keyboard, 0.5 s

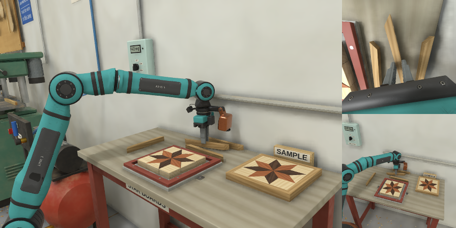R 124 404 1192, 0 100 0, 56 0 83, 16. Camera 1291, -2 22 97, 100 7 0

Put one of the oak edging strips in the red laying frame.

> a50 r45 s24 q17 x16
